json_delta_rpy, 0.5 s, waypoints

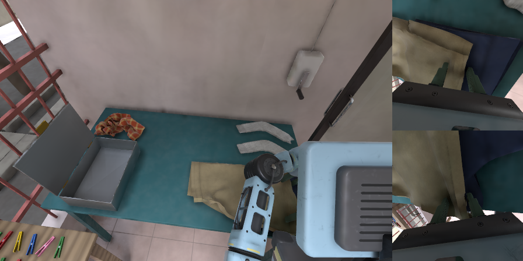R 373 1 763, -1 42 -91, 1 -91 -42, 44. L 545 -4 769, 1 41 -91, 1 -91 -41, 44. Base. Camera 61 360 1569, 67 9 -74, 15 -99 2

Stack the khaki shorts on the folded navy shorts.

{"right": {"position": {"x": 0.2, "y": -21.2, "z": 23.6}, "rotation": {"roll": -3.4, "pitch": -0.2, "yaw": 0.1}, "grip": 0.48}, "left": {"position": {"x": 0.1, "y": -7.2, "z": 23.6}, "rotation": {"roll": -5.0, "pitch": 0.1, "yaw": 0.0}, "grip": 0.46}}
